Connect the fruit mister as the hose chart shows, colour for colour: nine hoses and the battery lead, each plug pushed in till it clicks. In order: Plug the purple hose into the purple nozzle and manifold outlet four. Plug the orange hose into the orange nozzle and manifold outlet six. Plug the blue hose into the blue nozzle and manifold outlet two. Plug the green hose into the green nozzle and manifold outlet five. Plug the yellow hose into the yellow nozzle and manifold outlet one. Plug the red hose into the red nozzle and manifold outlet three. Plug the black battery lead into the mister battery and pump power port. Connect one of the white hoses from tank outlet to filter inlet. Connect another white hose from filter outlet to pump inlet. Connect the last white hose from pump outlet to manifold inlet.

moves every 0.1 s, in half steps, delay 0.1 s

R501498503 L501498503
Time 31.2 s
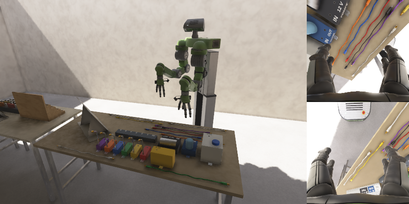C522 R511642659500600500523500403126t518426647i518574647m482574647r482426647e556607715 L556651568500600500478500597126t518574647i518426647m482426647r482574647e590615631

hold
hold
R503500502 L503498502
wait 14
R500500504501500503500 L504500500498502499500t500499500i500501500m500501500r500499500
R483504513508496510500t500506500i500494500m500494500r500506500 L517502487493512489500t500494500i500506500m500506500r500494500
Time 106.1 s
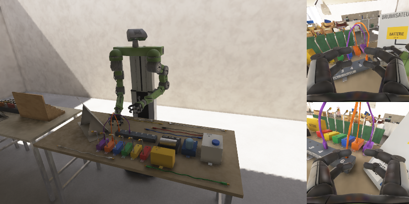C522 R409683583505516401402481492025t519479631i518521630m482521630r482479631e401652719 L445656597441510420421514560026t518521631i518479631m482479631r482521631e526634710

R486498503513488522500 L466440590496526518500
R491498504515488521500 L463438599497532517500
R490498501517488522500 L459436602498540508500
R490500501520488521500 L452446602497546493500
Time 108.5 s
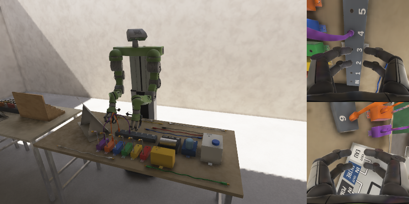C522 R398683586489583445463445425025t519479631i518521630m482521630r482479631e403642696 L458685561497600499532502595026t518521631i518479631m482479631r482521631e484638631

R492498505515496525500 L517490449499502486500
R495498504512498519500 L509494470
L503496488497500498500
hold
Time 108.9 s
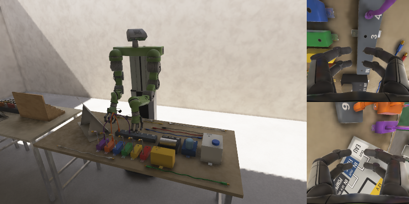C522 R397683587477585453473448419025t519479631i518521630m482521630r482479631e403641693 L462684551506600499533499595026t518521631i518479631m482479631r482521631e482634624

L498498503498500499500
hold
hold
B499502500
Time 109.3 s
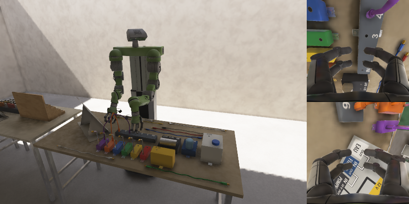C522 R397683587477585453473448419025t519479631i518521630m482521630r482479631e403641693 L462684551506600498533500595026t518521631i518479631m482479631r482521631e482635624

B497508500
B495516500
B492524500
R508498502499500502500 B489532500
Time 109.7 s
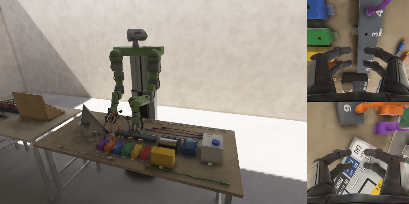C522 R400683587478585453472448419025t519479631i518521630m482521630r482479631e409641693 L465683551507600498533500595026t518521631i518479631m482479631r482521631e488635625

B487539499
B485546499
B484551499
B482556500
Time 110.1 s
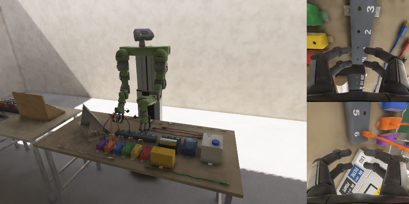C522 R419683588477585452473447419025t519479631i518521630m482521630r482479631e428641694 L484684552506600498533500595026t518521631i518479631m482479631r482521631e507635625

R503498499 B480559500
B479563499
B478566499
B478568499
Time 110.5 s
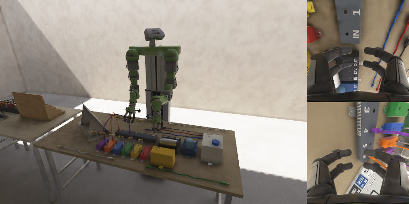C522 R445683588477585452472447420025t519479631i518521630m482521630r482479631e456641694 L510684552506600498533500594026t518521631i518479631m482479631r482521631e534635625

B477568500
B478567500
B478566500
B479564499
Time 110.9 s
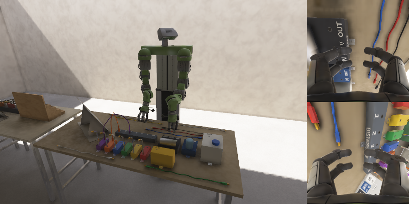C522 R475683588477585452473447420025t519479631i518521630m482521630r482479631e485641694 L540684552506600498533500594026t518521631i518479631m482479631r482521631e564635625

B480561499
B481557499
B483551500
B485546500
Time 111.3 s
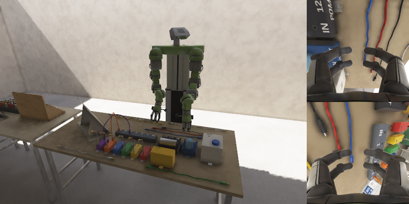C522 R501683589476585453472447420025t519479631i518521630m482521630r482479631e510641695 L566684553506600498533500594026t518521631i518479631m482479631r482521631e589635626

B487540500
B489533499
B491526499
B494518500
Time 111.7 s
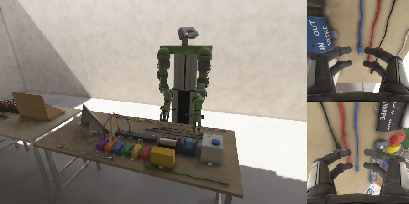C522 R516683589476585453472447420025t519479631i518521630m482521630r482479631e523641695 L581684553506600498533500594026t518521631i518479631m482479631r482521631e601635626

B497510500
hold
hold
hold
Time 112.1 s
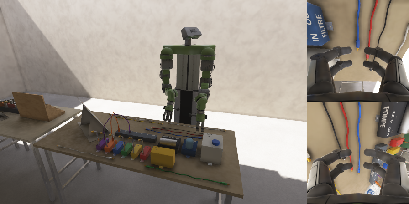C522 R522683589476585453472447420025t519479631i518521630m482521630r482479631e528641695 L586684553506600498533500594026t518521631i518479631m482479631r482521631e607635626

hold
hold
R499500483520504494500
R494500464540508484500
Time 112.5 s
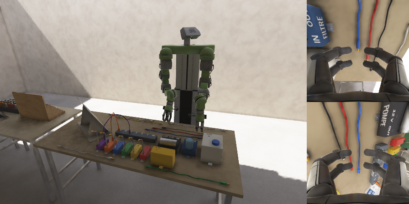C522 R521684589477586454472449419025t519479631i518521630m482521630r482479631e528640691 L585684553506600498533500594026t518521631i518479631m482479631r482521631e607635626

R489496449553506478500
R488500451556500478500
R489496456548494482500
R491496464539492486500
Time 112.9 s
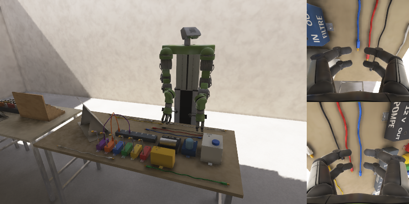C522 R519685580489599489465485407025t519479631i518521630m482521630r482479631e527628661 L586684552506600498533500594026t518521631i518479631m482479631r482521631e607635626

R495494481521494492500
hold
hold
hold
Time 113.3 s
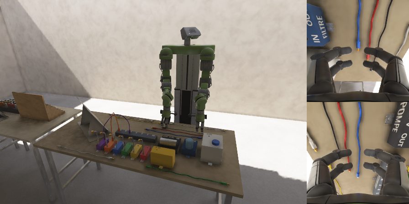C522 R519684576493600502468500405025t519479631i518521630m482521630r482479631e526623652 L586684553506600498533500594026t518521631i518479631m482479631r482521631e607635626

R500500500500500500500 L493518503
L490538505
L486558508500498500500
L485566510
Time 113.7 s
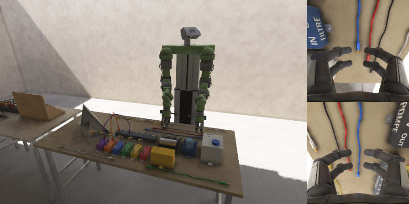C522 R519684576493600502468500405025t519479631i518521630m482521630r482479631e526623652 L584689553506600498533500594026t518521631i518479631m482479631r482521631e606637627

L486566508
L491556506t500497500i500503500m500503500r500497500
L494542506t500495500i500505500m500505500r500495500
L497532505i500505500m500505500r500495500
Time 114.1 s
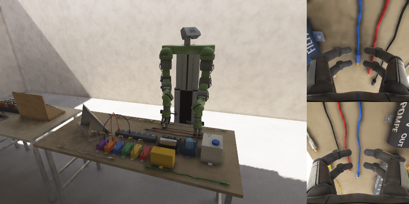C522 R519684576493600502468500405025t519479631i518521630m482521630r482479631e526623652 L582702554506600498532499595023t518519631i518480631m482480631r482520631e606640628

L499516502t500496500i500505500m500505500r500495500
Li500505500m500505500r500495500
Lt500497500i500505500m500505500r500495500
Lt500497500i500505500m500501500r500498500
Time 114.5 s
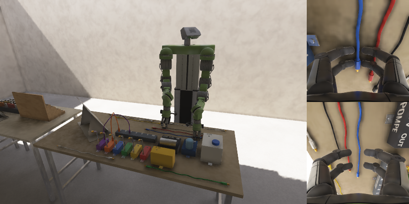C522 R519684576493600502468500405025t519479631i518521630m482521630r482479631e526623652 L581705555506600498532500595012t518515631i518486631m482486631r482514631e606641628

Lt500496499i500505500r500500499
Lt500496499i500505500m500500499
Lt500496500i500505500
Lt500496500i500505500
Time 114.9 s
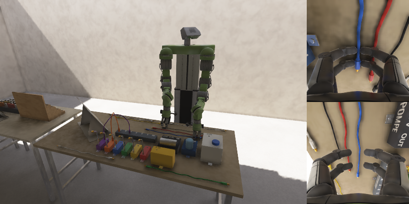C522 R519684576493600502468500405025t519479631i518521630m482521630r482479631e526623652 L581705554506600498532500595004t518511631i518491631m482486631r482514631e606641628

Lt500495499i500506499
Lt500500499i500502499
Lt500492494i500513491m500512493r500488494
R499498502 Lt500485489i500522483m500523486r500478486
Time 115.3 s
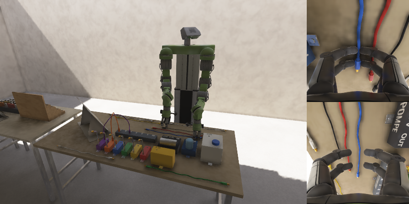C522 R519684576493600502468500405025t519479631i518521630m482521630r482479631e526623652 L581705554506600498532500595003t518511632i518492632m482486631r482514630e606641628

Lt500480485i500528476m500528479r500472479
R503498502 L510492499m500527480r500473480
R509498501 L526484492
R513498498 L547476484
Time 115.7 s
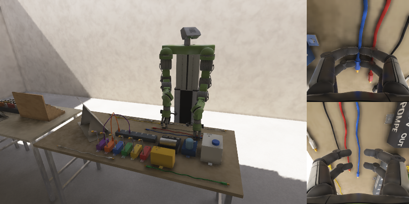C522 R519684576493600502468500405025t519479631i518521630m482521630r482479631e526623652 L583704554506600498533500595000t518509630i518494630m482488630r482512629e607641628

R516498496 L567470478
R518498494 L581474474
R520498494 L588484471
R520498494 L590492471499498497500
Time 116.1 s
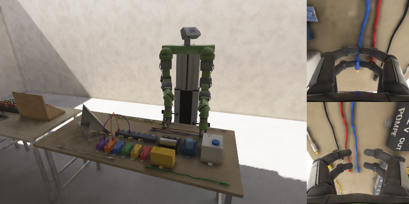C522 R522684575493600502468500405025t519479631i518521630m482521630r482479631e527622651 L597700549505600498532500595000t518509630i518494630m482488630r482512629e612639625

R521498496 L590496471
R519498495 L590496471
R516498496 L589498472
R514498497 L587496473
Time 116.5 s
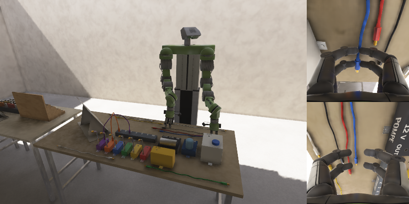C522 R527684573493600502468500405025t519479631i518521630m482521630r482479631e529622649 L616699543506600498532500595000t518509630i518494630m482488630r482512629e619638620

R513498498 L577496477
R511498497 L564496480
R510498499e502496492 L548498487e520498482
R504500500499500497500 L530496493
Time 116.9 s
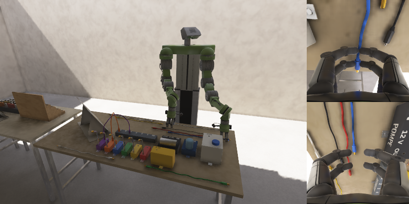C522 R529684572493600502468500405025t519479631i518521630m482521630r482479631e530621648 L630699538506600498532500595000t518509630i518494630m482488630r482512629e624635616

hold
R498498503 L502494501
hold
L499498502
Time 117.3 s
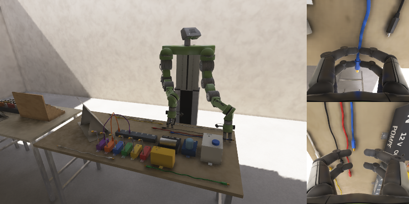C522 R530684572494600502468500405025t519479631i518521630m482521630r482479631e530621648 L634699537507600498532500595000t518509630i518494630m482488630r482512629e625636615

hold
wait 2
R498496503
hold
hold
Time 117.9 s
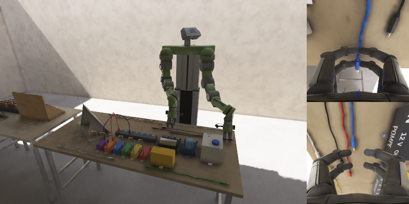C522 R530684572494600502468500405025t519479631i518521630m482521630r482479631e530621648 L634699537507600498532500595000t518509630i518494630m482488630r482512629e625636615

hold
R509518505
R519538507499498502500
R527558509
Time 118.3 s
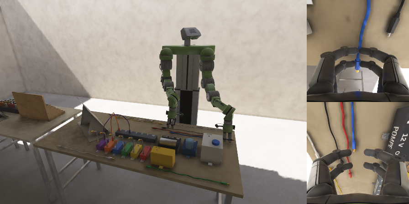C522 R532688572494600502469500405025t519479631i518521630m482521630r482479631e531622649 L634699537507600498532500595000t518509630i518494630m482488630r482512629e625636615

R530566509
R526566507500498500500
R520558505t500504500i500498500m500497500r500503500
R511546505t500507500i500495500m500495500r500505500
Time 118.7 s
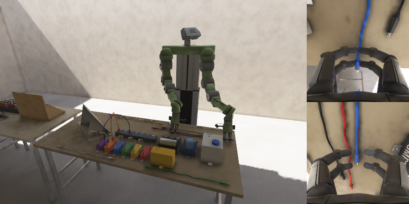C522 R537700573493600503470500405025t519479631i518521630m482521630r482479631e533626648 L634699537507600498532500595000t518509630i518494630m482488630r482512629e625636615

R504532505r500505500
R500516504i500495500m500495500r500505500
Rt500497500i500495500m500495500r500505500
Ri500495500m500495500r500505500
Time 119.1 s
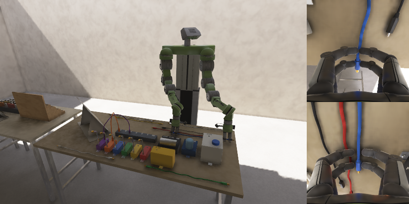C522 R538704574494600502470500405013t518486630i518515630m482514631r482485630e534628648 L634699537507600498532500595000t518509630i518494630m482488630r482512629e625636615

Rt500496501i500495500m500495500
Ri500495500m500499500r500499501
Ri500495500
Ri500495500
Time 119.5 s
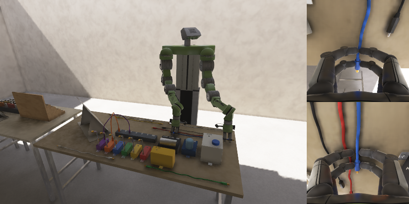C522 R538705573493600502470500405009t518484630i518509630m482512631r482484630e534628648 L634699537507600498532500595000t518509630i518494630m482488630r482512629e625636615

Ri500495500m500501500
Ri500495500
Ri500495500
Rt500501501i500497500m500499500
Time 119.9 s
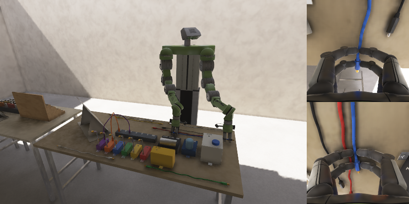C522 R538705573493600502470500405004t518484630i518504631m482513631r482484630e534628648 L634699537507600498532500595000t518509630i518494630m482488630r482512629e625636615

Rt500508497i500490493m500488493r500511495
Rt500515492i500481484m500478485r500521488
Rt500520488i500474476m500473479r500528481
hold
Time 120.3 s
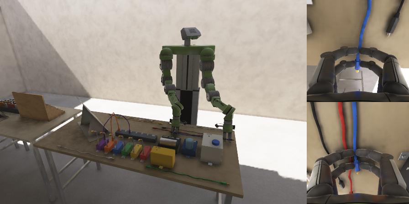C522 R538705573494600502470500405000t518487629i518503630m482510629r482485629e534628648 L634699537507600498532500595000t518509630i518494630m482488630r482512629e625636615

R498504503m500474480
Rt500518488m500473480
Rr500529481
Ri500473477
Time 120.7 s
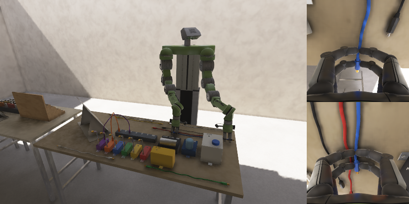C522 R538705573493600502470500405000t519488629i518503630m482509630r482484629e534628648 L634699537507600498532500595000t518509630i518494630m482488630r482512629e625636615

Rt500518488m500473479r500530480
hold
R498506503
Ri500472476
R501496503 L495484504
R503484502 L493464508
R504468500r500530479 L493446519498500499500
